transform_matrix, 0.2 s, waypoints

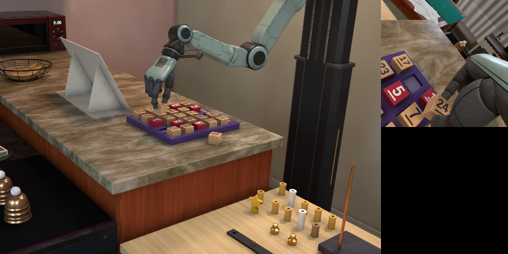R 742 -53 98, 2 -6 -100, 95 32 0, 17, tips 20 32 149, 20 83 150, 8 54 78, -14 50 69. Base. Camera 1674 1284 585, -59 -73 -33, -79 62 4
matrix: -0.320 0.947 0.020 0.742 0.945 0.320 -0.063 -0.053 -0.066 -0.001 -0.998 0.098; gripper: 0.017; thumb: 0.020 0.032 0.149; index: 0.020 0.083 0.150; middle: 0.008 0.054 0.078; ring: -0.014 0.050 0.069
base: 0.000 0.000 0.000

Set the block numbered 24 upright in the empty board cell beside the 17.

matrix: -0.111 0.994 0.012 0.761 0.991 0.112 -0.073 -0.007 -0.074 0.004 -0.997 0.095; gripper: 0.002; thumb: 0.021 0.038 0.148; index: 0.020 0.077 0.149; middle: 0.008 0.053 0.078; ring: -0.014 0.050 0.070
